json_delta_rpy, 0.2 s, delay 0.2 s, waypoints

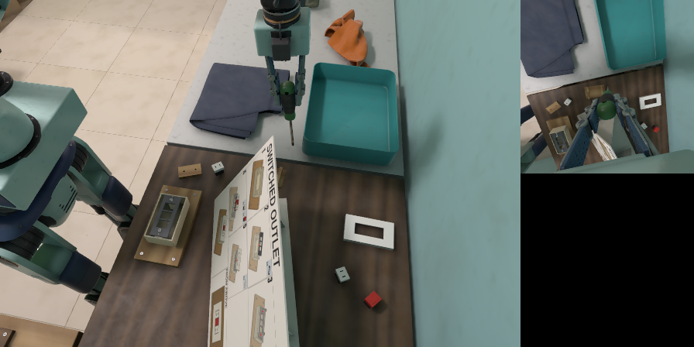R 568 227 1079, 12 1 -99, 99 5 12, 31. Base. Camera 611 -326 1601, -11 54 -83, 98 18 -1

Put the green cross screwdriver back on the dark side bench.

{"arm": {"position": {"x": 84.1, "y": -15.2, "z": -10.0}, "rotation": {"roll": -5.5, "pitch": -4.6, "yaw": 28.4}, "grip": 0.15}, "base": {"forward": 0.2, "left": 0.1, "turn_left": 0.0}}
